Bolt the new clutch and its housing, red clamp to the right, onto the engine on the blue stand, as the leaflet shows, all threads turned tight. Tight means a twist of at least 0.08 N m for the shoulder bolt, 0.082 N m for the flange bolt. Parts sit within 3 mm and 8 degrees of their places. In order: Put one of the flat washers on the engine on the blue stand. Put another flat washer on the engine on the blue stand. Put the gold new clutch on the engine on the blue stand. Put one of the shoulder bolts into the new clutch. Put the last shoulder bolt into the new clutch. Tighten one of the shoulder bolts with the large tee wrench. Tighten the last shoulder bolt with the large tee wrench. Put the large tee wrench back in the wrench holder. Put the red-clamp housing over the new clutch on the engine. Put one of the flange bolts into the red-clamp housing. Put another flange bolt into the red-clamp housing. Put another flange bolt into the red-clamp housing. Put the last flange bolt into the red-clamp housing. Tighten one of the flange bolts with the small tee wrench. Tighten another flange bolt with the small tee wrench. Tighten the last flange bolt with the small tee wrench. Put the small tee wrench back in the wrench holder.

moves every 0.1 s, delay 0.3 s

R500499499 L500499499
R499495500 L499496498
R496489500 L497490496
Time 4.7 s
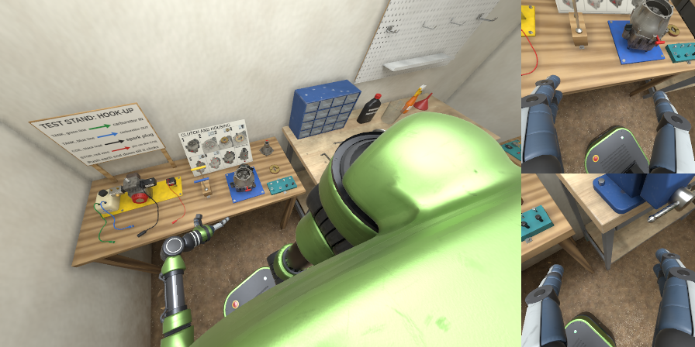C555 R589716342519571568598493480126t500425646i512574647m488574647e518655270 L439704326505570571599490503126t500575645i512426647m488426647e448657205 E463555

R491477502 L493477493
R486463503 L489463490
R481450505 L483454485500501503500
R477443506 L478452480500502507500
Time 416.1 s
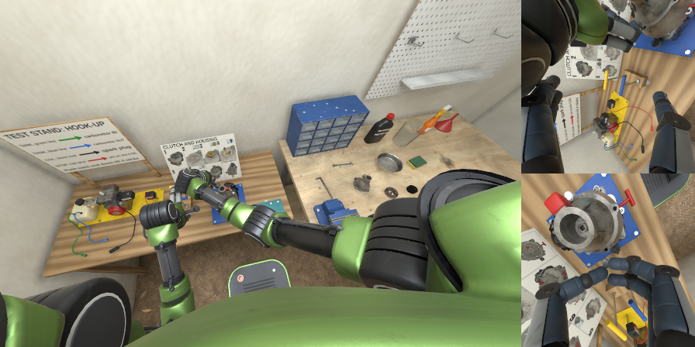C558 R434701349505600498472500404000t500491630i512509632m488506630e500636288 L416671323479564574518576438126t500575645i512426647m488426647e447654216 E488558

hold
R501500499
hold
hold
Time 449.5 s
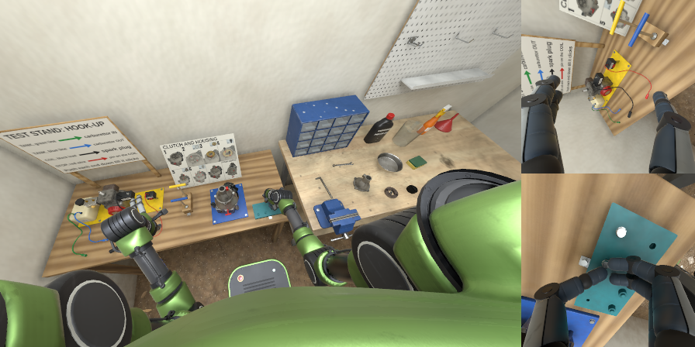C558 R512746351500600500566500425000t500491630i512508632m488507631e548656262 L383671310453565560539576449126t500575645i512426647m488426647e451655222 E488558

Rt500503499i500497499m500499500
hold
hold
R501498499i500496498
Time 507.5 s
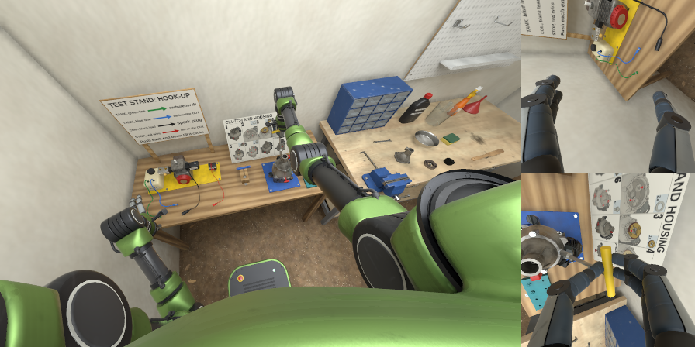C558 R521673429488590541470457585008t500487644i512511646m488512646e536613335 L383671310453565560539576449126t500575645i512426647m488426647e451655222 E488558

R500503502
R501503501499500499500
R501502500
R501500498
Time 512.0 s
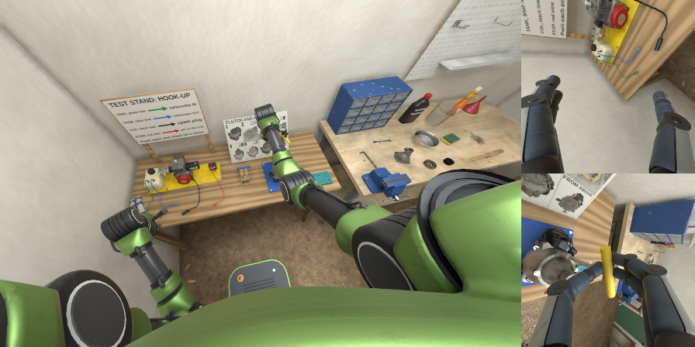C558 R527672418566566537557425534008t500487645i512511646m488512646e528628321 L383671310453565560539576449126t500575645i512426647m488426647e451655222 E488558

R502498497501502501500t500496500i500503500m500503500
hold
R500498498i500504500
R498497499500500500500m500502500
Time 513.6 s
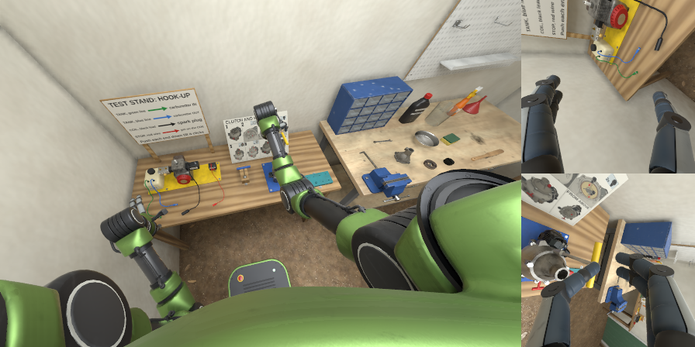C558 R525661414550562560539422548022t500480645i512519647m488519647e531637310 L383671310453565560539576449126t500575645i512426647m488426647e451655222 E488558

R514499494502431500500
R515499497502430500500
R515499500501430501500
R515499502500430501500
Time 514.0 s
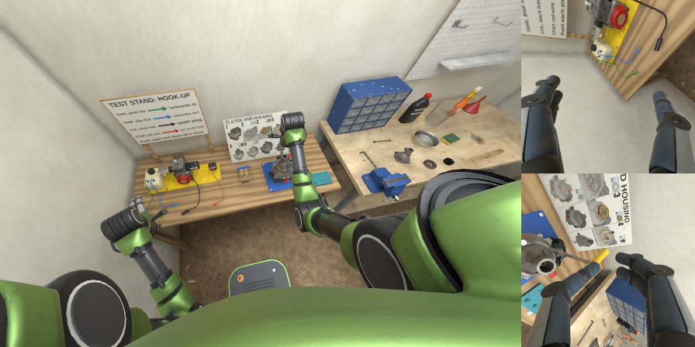C558 R528661411483561577486421560022t500480645i512519647m488519647e546646299 L383671310453565560539576449126t500575645i512426647m488426647e451655222 E488558

R514499505500431501500
R512498507500433501500
R510498507501441501500
R507498505500452501500
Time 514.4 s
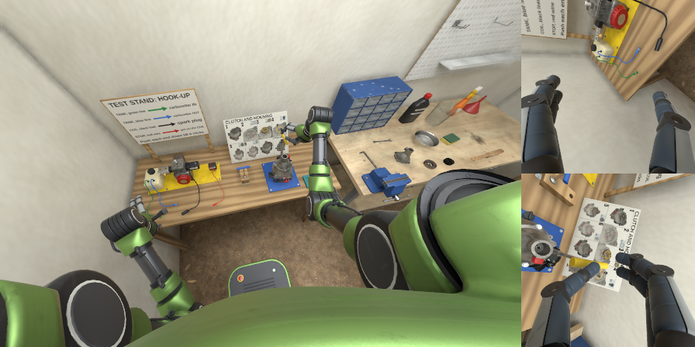C558 R531661410436560547451420536022t500480645i512519647m488519647e553641309 L383671310453565560539576449126t500575645i512426647m488426647e451655222 E488558

R504499502500469500500
R501498499500484500500
hold
hold
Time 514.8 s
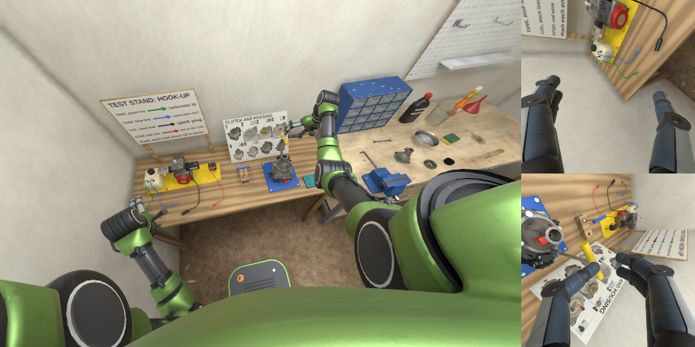C558 R534661412419559493442419496022t500480645i512519647m488519647e558622329 L383671310453565560539576449126t500575645i512426647m488426647e451655222 E488558

hold
hold
hold
hold
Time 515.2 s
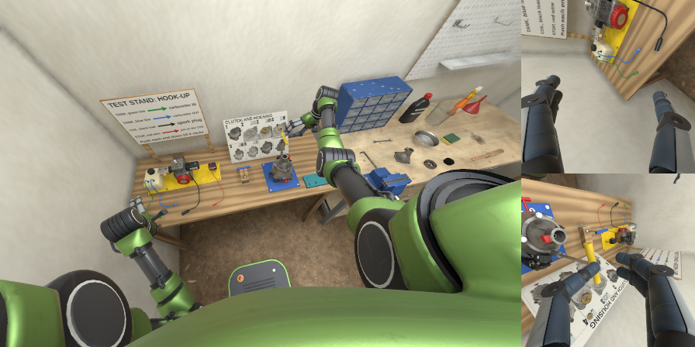C558 R534661412421558482443419487022t500480645i512519647m488519647e558616334 L383671310453565560539576449126t500575645i512426647m488426647e451655222 E488558

R499500499
R499500499
hold
hold
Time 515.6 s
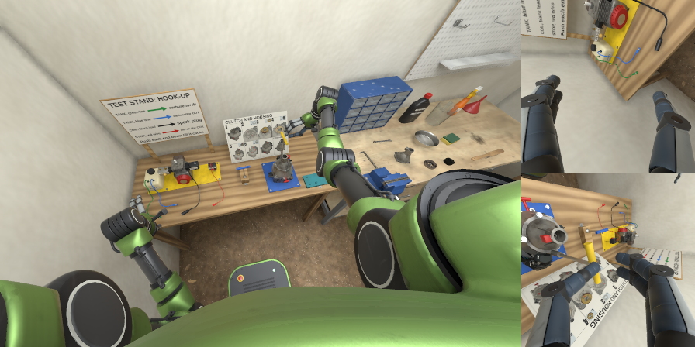C558 R534661412421559482443419488022t500480645i512519647m488519647e558616333 L383671310453565560539576449126t500575645i512426647m488426647e451655222 E488558

R499506499501498500500
R499514499501497499500
R498521499501495499500
R496523499500495499500t500503500i500495500m500496500
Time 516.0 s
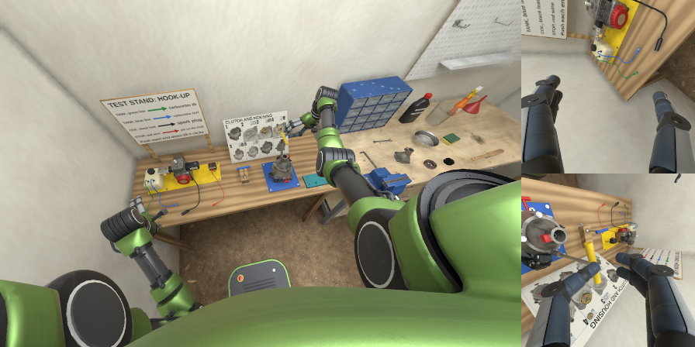C558 R534661412421559482443419488022t500480645i512519647m488519647e558616334 L383671310453565560539576449126t500575645i512426647m488426647e451655222 E488558

R493520498t500504500m500495500
R491516496i500495500
R493509496501500500500t500504500i500494500m500495500
Rt500504500i500495500m500495500
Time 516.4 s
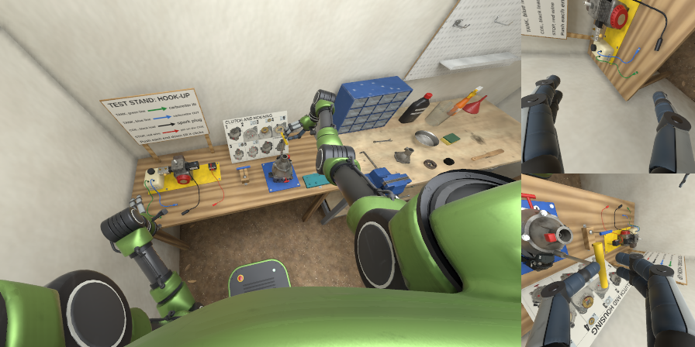C558 R534667412422559478443419484021t500480645i512518647m488518647e558614335 L383671310453565560539576449126t500575645i512426647m488426647e451655222 E488558

Rt500504500i500497500m500495500
R500499498500501500500t500504498i500495498m500496498
R499500497500508500500t500514493i500487494m500488494
R498500497500517500500t500524487i500479490m500480490
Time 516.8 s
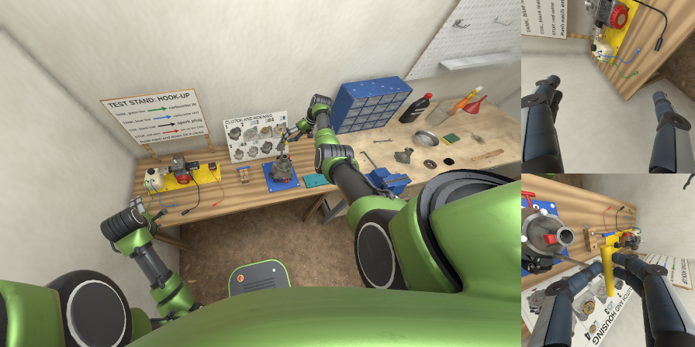C558 R531672412423559478443419483012t500484645i512513647m488513647e557614335 L383671310453565560539576449126t500575645i512426647m488426647e451655222 E488558

R496500495500532500500t500525486i500479489m500480490
R495500493500545500500i500478489m500479490
R493500492501556501500
R491500493501563501500
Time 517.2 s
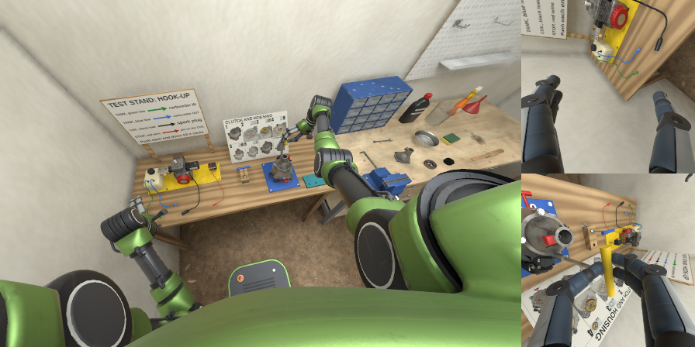C558 R531672412421559487441420490008t500487644i512511646m488512646e556622329 L383671310453565560539576449126t500575645i512426647m488426647e451655222 E488558

R489499495501568501500
R489499498500570501500
R489499501501571501500
R490499503501571501500
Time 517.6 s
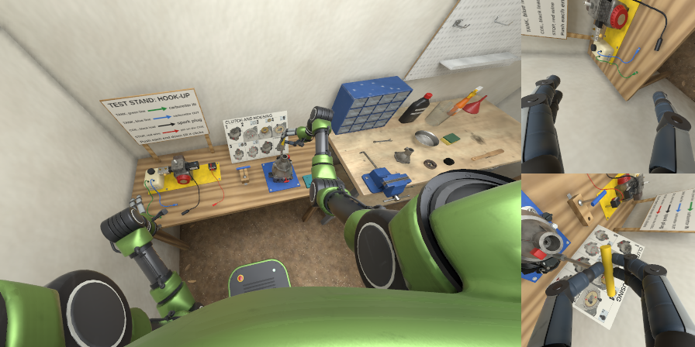C558 R529672411426559531445420521008t500487644i512511646m488512646e554638313 L383671310453565560539576449126t500575645i512426647m488426647e451655222 E488558

R491499504501570501500
R493499505501570501500
R495499507501570501500
R497499508501571500500
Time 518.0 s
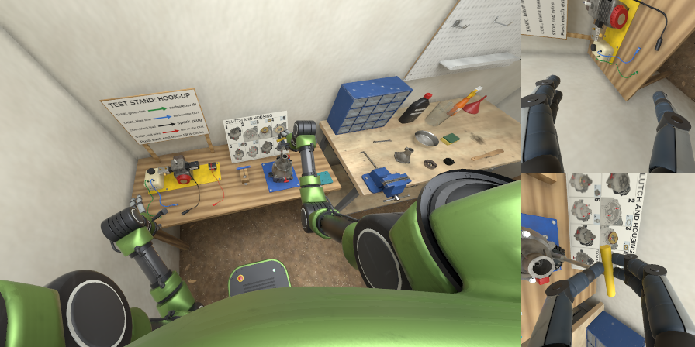C558 R526672413480559578484419557008t500487644i512511646m488512646e544647297 L383671310453565560539576449126t500575645i512426647m488426647e451655222 E488558

R499499508501569500500
R500499508501566500500
R502499506501559501500
R503498504501549501500
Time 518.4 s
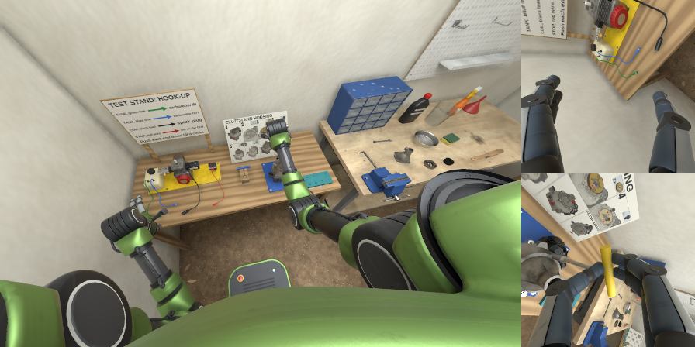C558 R526672416536558573525419553008t500487644i512511646m488512646e535643304 L383671310453565560539576449126t500575645i512426647m488426647e451655223 E488558

R503498501501536501500t500514493i500487494m500486494
R503498500501521501500t500503499i500498499m500497499
R502498498t500499500i500501500m500501500
Rt500498500i500503500m500503500
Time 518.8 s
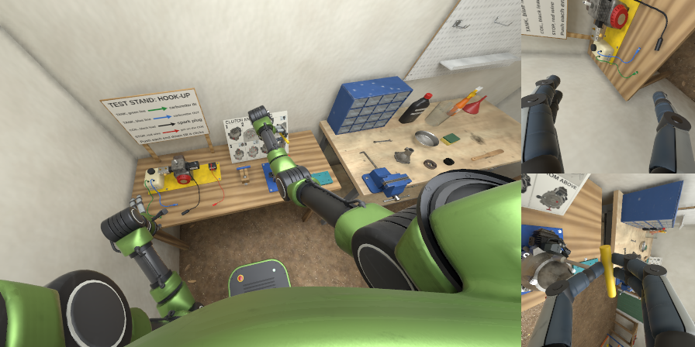C558 R527672418575558532553418523008t500487644i512511646m488512646e525625323 L383671310453565560539576449126t500575645i512426647m488426647e451655222 E488558

Rt500497500i500503500m500503500
Ri500503500m500503500
hold
Ri500504500m500503500
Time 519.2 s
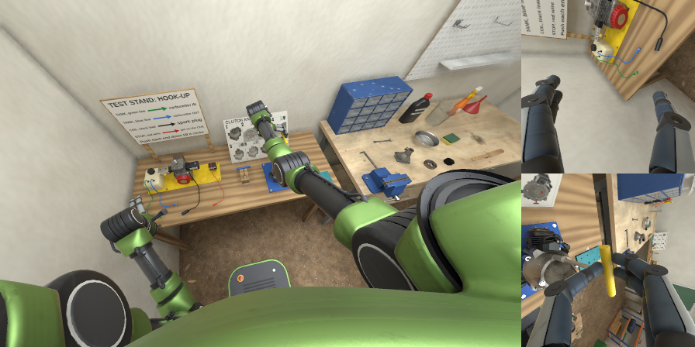C558 R528672417580558518557418512012t500484644i512513647m488514647e523617328 L383671310453565560539576449126t500575645i512426647m488426647e451655222 E488558

Rt500499501
Rt500498501m500502500
hold
R500498498
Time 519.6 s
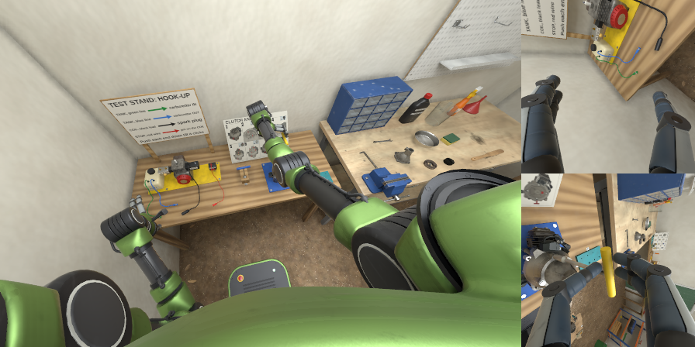C558 R528672418579558518557419512018t500482644i512517647m488517647e523618328 L383671310453565560539576449126t500575645i512426647m488426647e451655222 E488558

R498496498500499500500
R494491497
R492485496500496500500
R493476495500490500500
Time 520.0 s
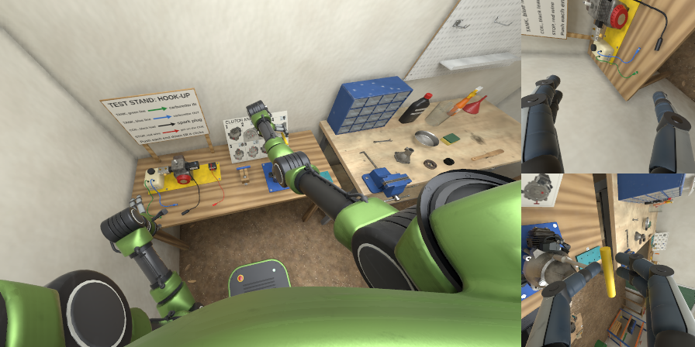C558 R528672418579558518557419512021t500481645i512519647m488519647e523618328 L383671310453565560539576449126t500575645i512426647m488426647e451655222 E488558

R496473493500481500500
R499476490500467499500
R501484487500453499500
R504492484499441499500
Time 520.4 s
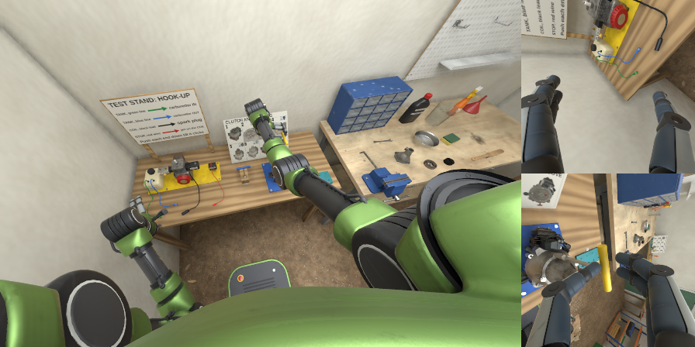C558 R525667417578558522556419515021t500481645i512519647m488519647e523620326 L383671310453565560539576449126t500575645i512426647m488426647e451655222 E488558

R507496484499434499500
R510499485500431499500
R512499487500430499500
R513500489500430499500
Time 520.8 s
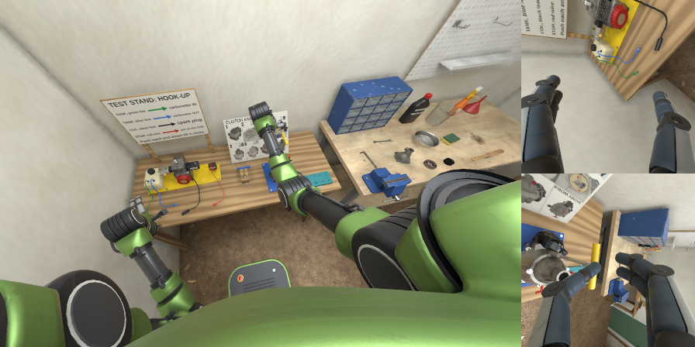C558 R525661415559558555543419539021t500481645i512519647m488519647e529636312 L383671310453565560539576449126t500575645i512426647m488426647e452655222 E488558

R513499492500430499500
R514499495500429500500
R515499498500429500500
R516499501500429500500
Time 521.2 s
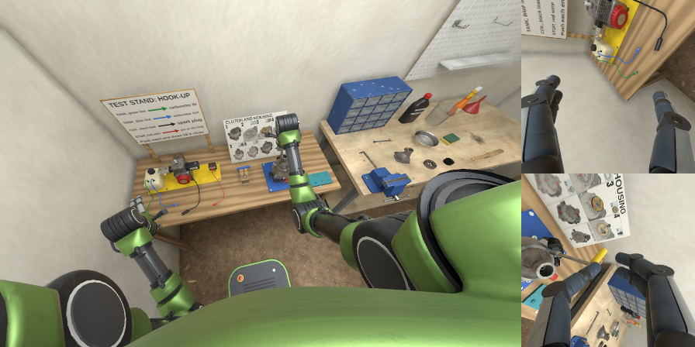C558 R526661412501559581500419559021t500481645i512519647m488519647e541646298 L383671310453565560539576449126t500575645i512426647m488426647e451655222 E488558

R515499503500430500500
R514498506500431500500
R511498507500435500500
R508497507500445500500
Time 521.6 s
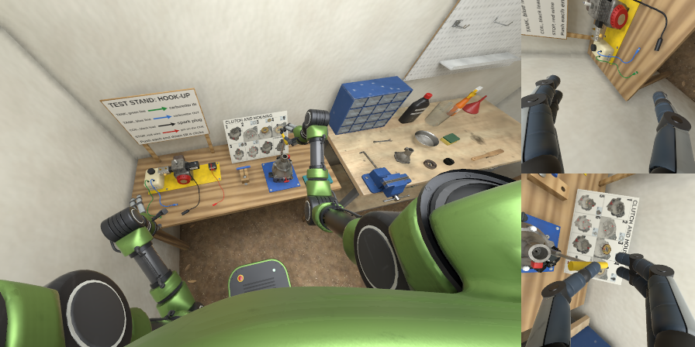C558 R530661411441559555457419540021t500481645i512519647m488519647e551643305 L383671310453565560539576449126t500575645i512426647m488426647e451655222 E488558

R505498504500459499500
R503498501500476499500
hold
hold
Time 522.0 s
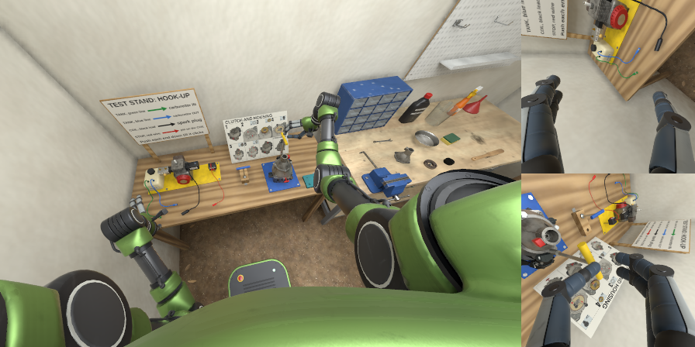C558 R533661412419558499442419499021t500481645i512519647m488519647e557625327 L383671310453565560539576449126t500575645i512426647m488426647e451655222 E488558

hold
hold
R499508499501500500500
R498516499501499500500
